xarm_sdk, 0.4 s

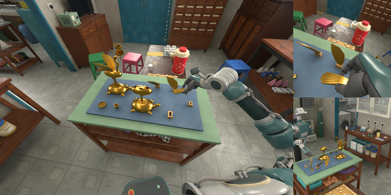R 514 -301 157, 14 37 -92, 94 -33 1, 6, tips 14 32 124, 16 62 125, 6 44 66, -10 40 59, -21 40 53. Base. Camera 129 -19 586, 64 -11 -76, -18 -98 0
arm.set_servo_cartesian([513.7, -301.3, 156.5, 179.2, -23.2, 71.0])
arm.set_gripper_position(51)
arm.move_thumb(14.3, 32.5, 124.3)
arm.move_index(15.9, 62.5, 125.3)
arm.move_middle(6.1, 43.9, 66.1)
arm.move_ring(-9.7, 40.3, 58.6)
arm.move_little(-21.4, 40.2, 53.4)
base.move(0.0, 0.0, 0.0)

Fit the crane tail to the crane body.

arm.set_servo_cartesian([525.8, -227.8, 221.7, 179.5, -24.0, 70.8])
arm.set_gripper_position(0)
arm.move_thumb(18.0, 60.9, 112.4)
arm.move_index(20.3, 36.2, 113.5)
arm.move_middle(6.1, 44.4, 62.9)
arm.move_ring(-9.7, 41.0, 57.4)
arm.move_little(-21.2, 40.7, 52.3)
base.move(-0.1, 0.1, 0.0)
